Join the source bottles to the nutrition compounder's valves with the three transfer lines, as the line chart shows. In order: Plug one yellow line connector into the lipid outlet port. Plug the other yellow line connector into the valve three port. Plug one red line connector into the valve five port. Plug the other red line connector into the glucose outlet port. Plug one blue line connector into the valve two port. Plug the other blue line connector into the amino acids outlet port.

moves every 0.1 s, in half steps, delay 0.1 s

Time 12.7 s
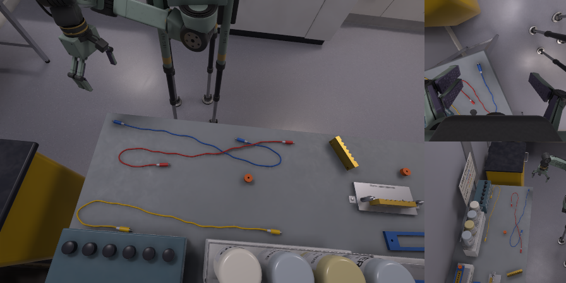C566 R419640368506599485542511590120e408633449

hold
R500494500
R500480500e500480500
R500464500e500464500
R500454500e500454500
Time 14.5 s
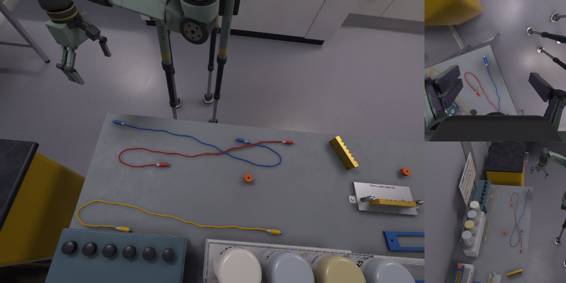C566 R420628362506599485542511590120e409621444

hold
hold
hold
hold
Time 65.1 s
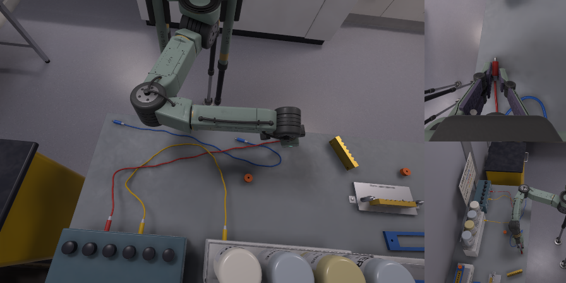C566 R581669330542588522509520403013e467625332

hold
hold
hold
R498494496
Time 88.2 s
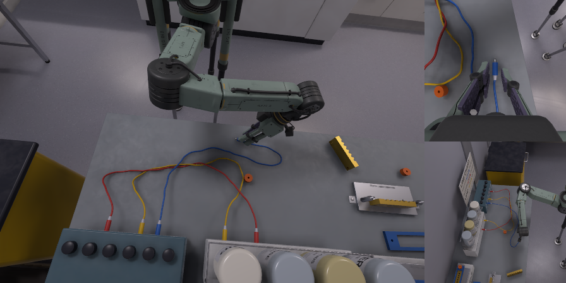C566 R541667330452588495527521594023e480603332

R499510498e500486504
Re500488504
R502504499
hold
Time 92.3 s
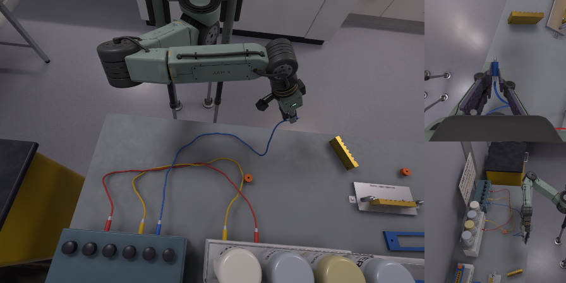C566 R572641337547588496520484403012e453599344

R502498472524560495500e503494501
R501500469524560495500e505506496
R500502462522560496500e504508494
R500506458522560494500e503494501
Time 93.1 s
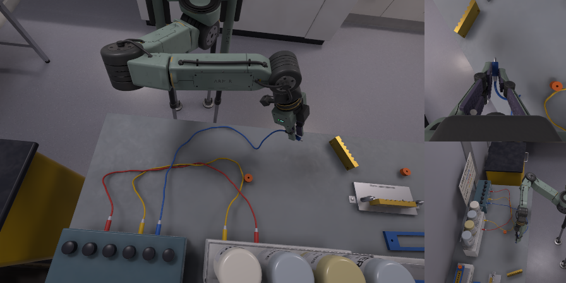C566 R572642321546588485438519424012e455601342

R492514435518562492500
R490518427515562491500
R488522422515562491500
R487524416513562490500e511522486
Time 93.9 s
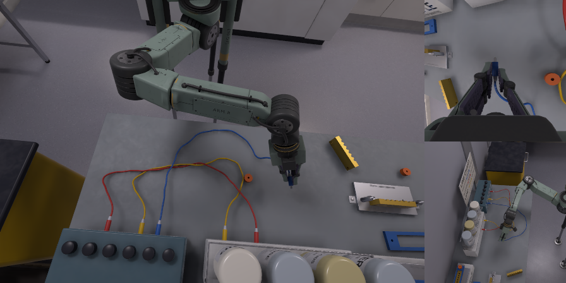C566 R567651288537587468409540505012e460604339

R488528395491526509500e549500482
R492520409487504519500e553498482
R496510429486488526500e552496484
R499504450488480526500e541496489
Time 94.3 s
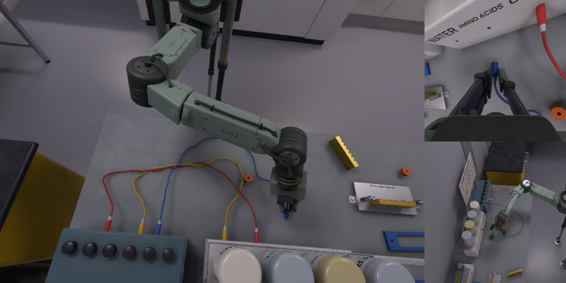C566 R564657266524587458409536522012e469605335

R499502465491480519500
R500498476495486513500
R501498484497492508500
R501500488497496504500
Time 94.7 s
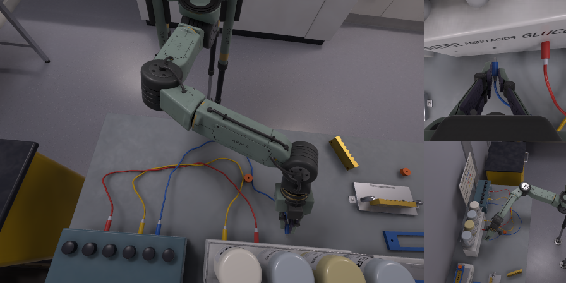C566 R564657258517588455404524510012e476605333

hold
R499500498
hold
hold
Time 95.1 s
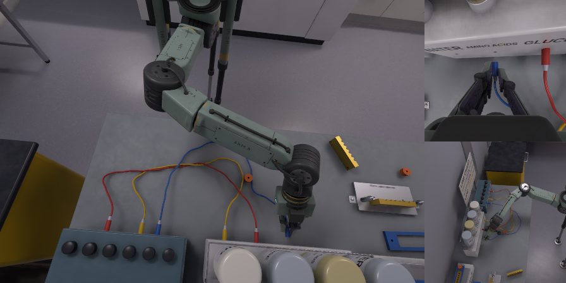C566 R564657256516588455403522507012e477605332

hold
R499500494503500501500
R499498487506500499500
R500500487
R499500487
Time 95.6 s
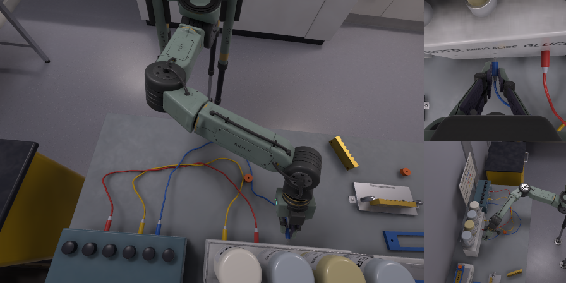C566 R564657255517588456403522508012e478606332

R499500489
R499500489
R500500487
R499500483
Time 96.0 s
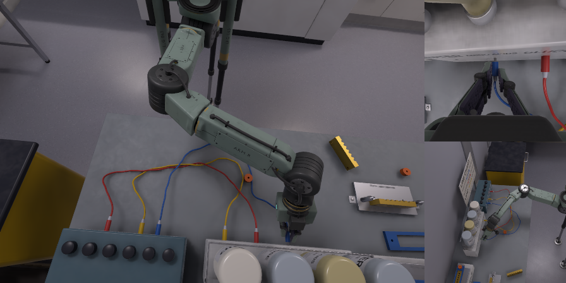C566 R563657253517589457403522508012e480607331

R500500480
R500502480
hold
hold
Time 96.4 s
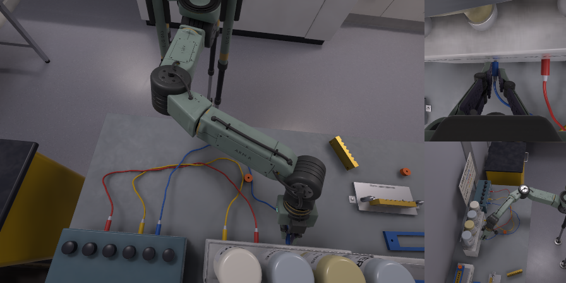C566 R563657252517589459403522508012e481608331

R500500496
R500500500
R499500503
hold
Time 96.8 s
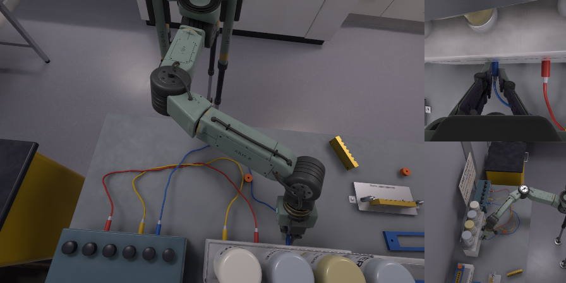C566 R563657251517589457403522508012e481608331

hold
R499500503501500502511
hold
R500498500
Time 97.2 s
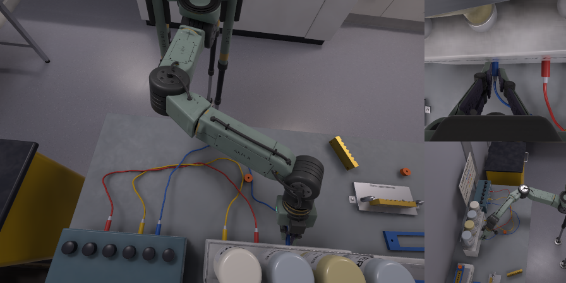C566 R563657251517589457403522508012e480608331

Re503494501
hold
R500500500
hold
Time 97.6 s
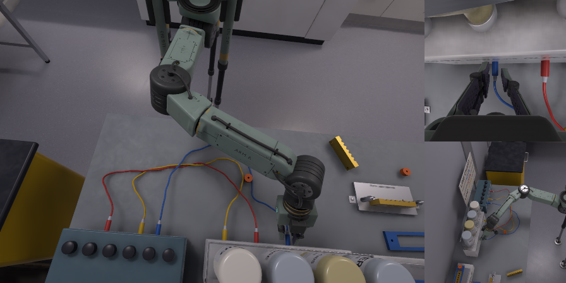C566 R563657251516589457403521508023e481607331

hold
R499486507499500498540
R497470517499500498540
R495452531497500499540
R498442543497500499540
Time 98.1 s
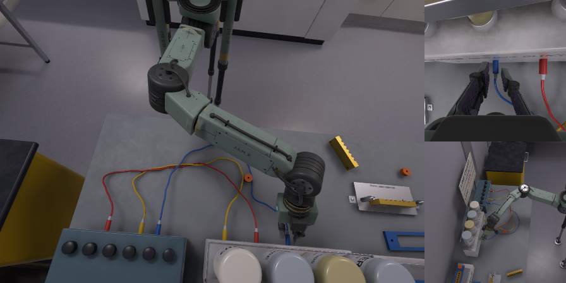C566 R563654253517589457403522508026e479605332

R501432555495500498540e472472515
R506428565492500497540e470488512
R506436565490500498534e473498508
R507446558492500497500
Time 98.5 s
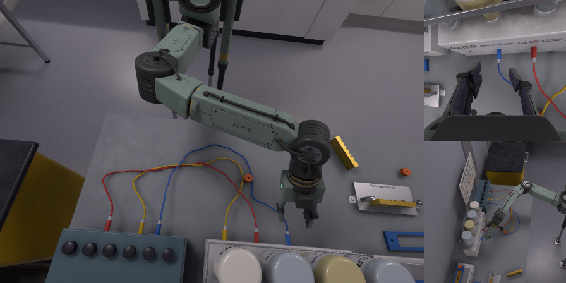C566 R563642262518587454403524507055e473600335

R510460544494500496500
R506472532495502498500e495498503
R504486518
R503496505500500500500
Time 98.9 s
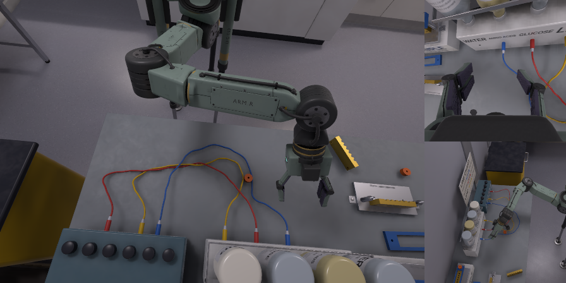C566 R565631274520583448404526505084e470599337

hold
hold
hold
hold
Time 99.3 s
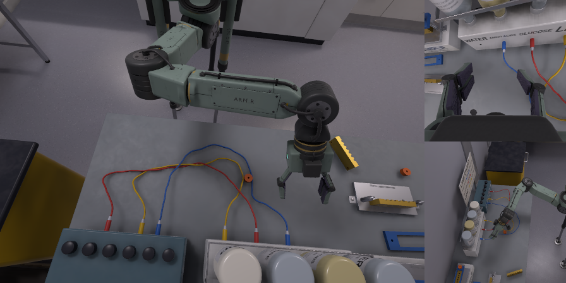C566 R565631275520583448404526505084e470599336

hold
hold
hold
hold
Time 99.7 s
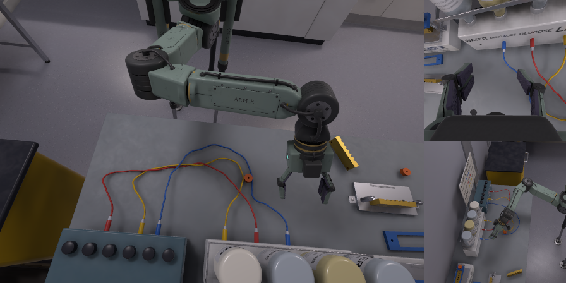C566 R565631275520583448404526505084e470599336

done
